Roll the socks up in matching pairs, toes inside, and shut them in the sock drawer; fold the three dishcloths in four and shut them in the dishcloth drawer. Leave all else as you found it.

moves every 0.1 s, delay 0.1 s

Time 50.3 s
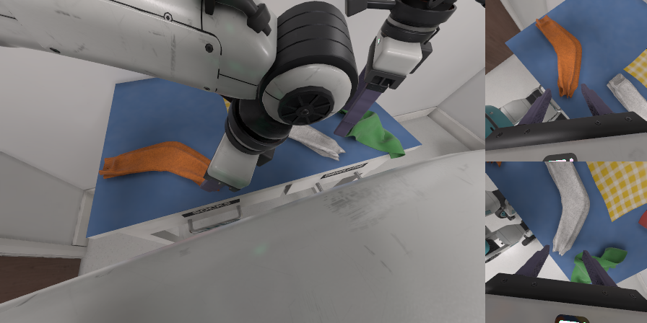C558 R561572319500600500543500590084e625526285 L486578289461590519528492596072e439501274 E481558

L500502500502486494497
L499502500502484494500
L499501500502484494500e493497498
L500502501502484494500
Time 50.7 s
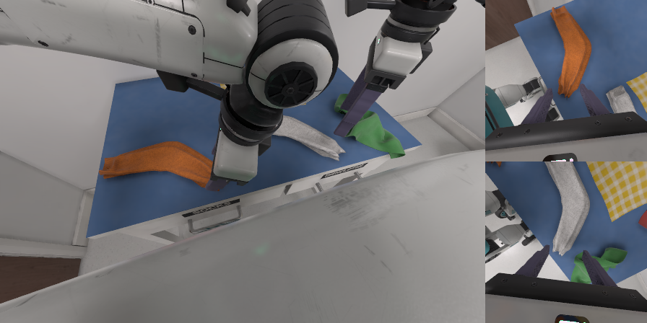C558 R561572319500600500544500590084e625526285 L486579288465593513504487599069e436502274 E481558

L500502501502484494496
L500502500502484494500
L500502500502483494497
L500502500502483494500
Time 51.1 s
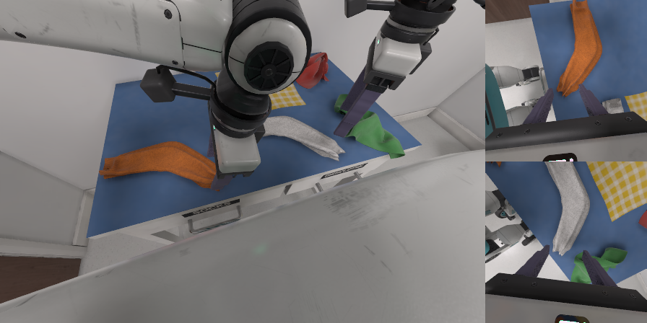C558 R561572319500600500543500590084e625526285 L486580289472596509478485596062e433501273 E481558

L499502501502484494500
L499502500502485494500
L500503500502485495495
L500503500502485495500
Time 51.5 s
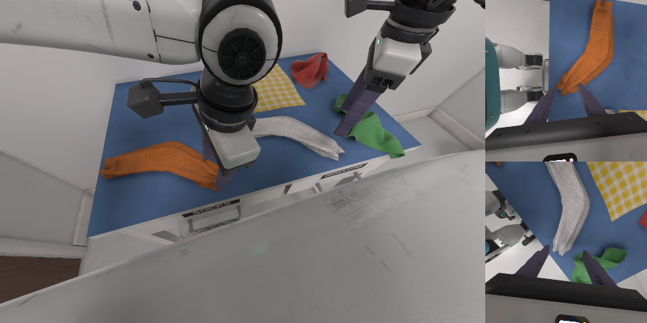C558 R561572319500600500544500590084e625526285 L486581289479598506453485587057e428502272 E481558

L500502500502486495500
R500500500 L499502500502487495500
L500503500502487495496e491498496
L500503501501488495500
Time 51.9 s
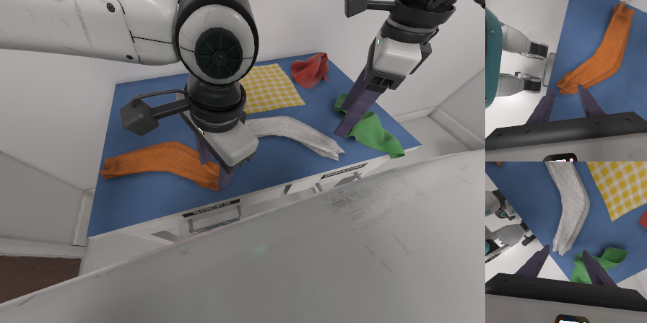C558 R562572319500600500544500590084e625526285 L486582289485599505434487574053e424503271 E481558

L500502501501489496497
L499503500501491497500
L500503500501492497500
L500503500501493497500
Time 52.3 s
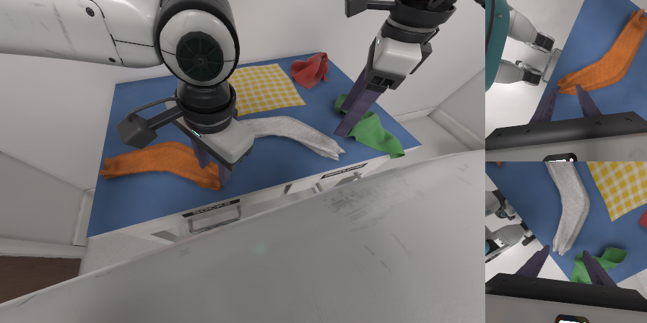C558 R562572319500600500544500590084e625526285 L486583289490599504423489563050e420503270 E481558

L500504500501495498496
L500504500501497499500
L500504500500498499500
L499505500500499500500
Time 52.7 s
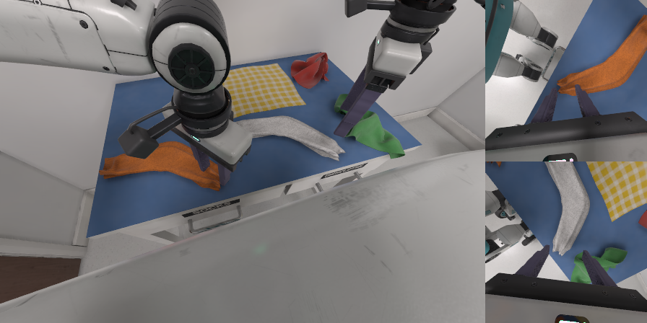C558 R562572319500600500544500590084e625526285 L486585289493600505418491557046e419504270 E481558

L499506501
L500507500
L501508500
L500509500
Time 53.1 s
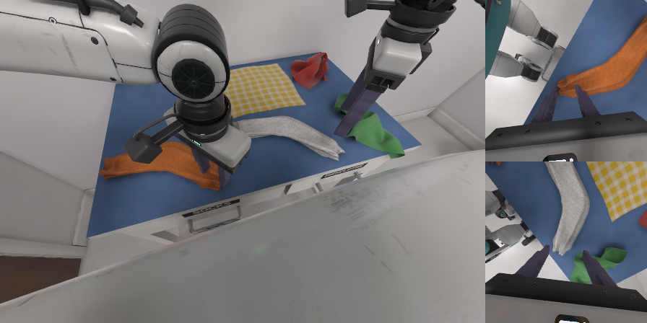C558 R562572319500600500544500590084e625526285 L485588289493600505418491556046e418505270 E481558

L500509500
L500509500
L500509500
L499507500
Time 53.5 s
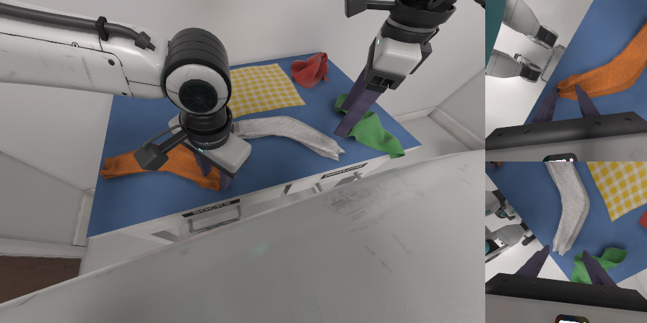C558 R562572319500600500544500590084e625526285 L486592289493600505418491556046e419507271 E481558

L499505500
hold
L500501500
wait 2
L500501500500500500490
L500501500500500500490
L500501500500500500490
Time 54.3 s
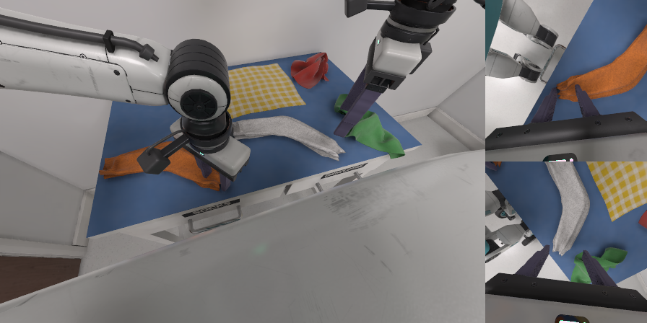C558 R562572319500600500544500590084e625526285 L485594289493600505418491556046e419508272 E481558

hold
hold
hold
L499501501500500500490
L498501502500500501490
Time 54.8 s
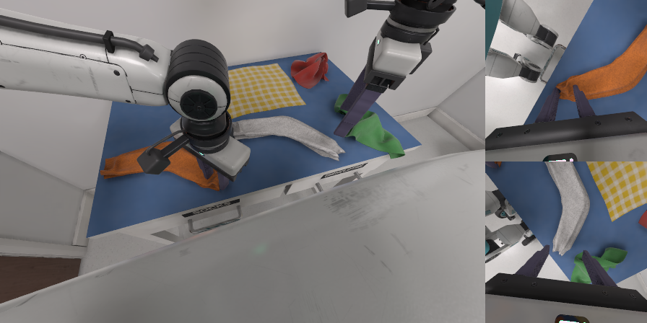C558 R562572319500600500544500590084e625526285 L485594289493600505418491556036e419508272 E481558

L497501502501500501494
L496501503501500502500
L495501503502500503490
L495501504502500503490
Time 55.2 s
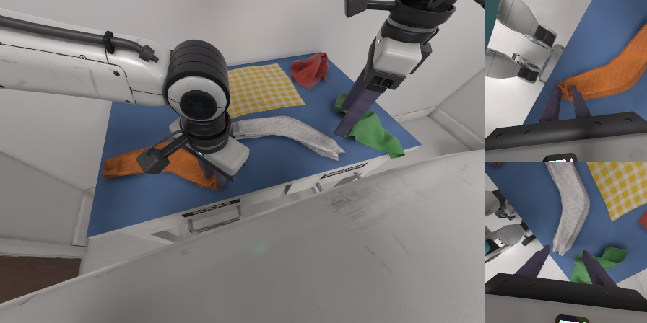C558 R562572319500600500544500590084e625526285 L485594290492599506418490556026e419508272 E481558

L495500503502500503492
L495500503502500503492
L496501503502500503492
L496500503
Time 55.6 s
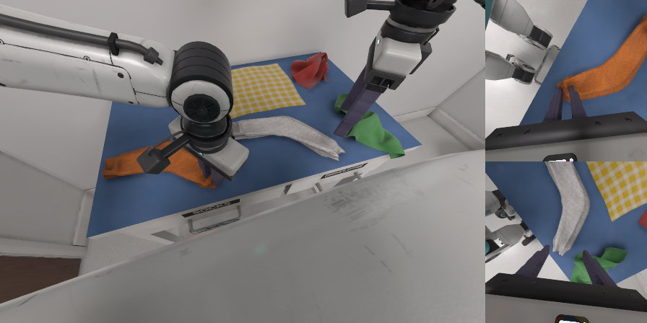C558 R562572319500600500544500590084e625526285 L483594291487599509418484556017e420507272 E481558

L496500502
hold
L500501500500500500495
hold
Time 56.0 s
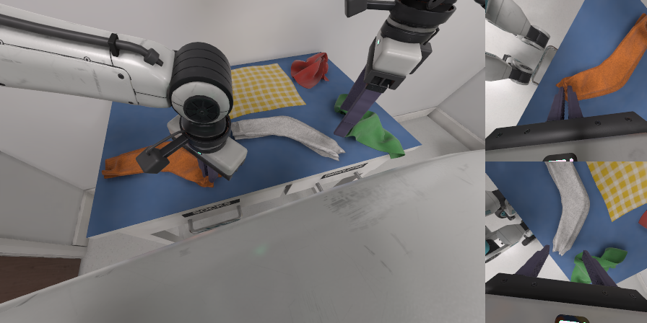C558 R562572319500600500544500590084e625526285 L481593292486598510419483555008e420507272 E481558

hold
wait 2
L503501498500500499512e503497500
L506501497499500499527
L507501495
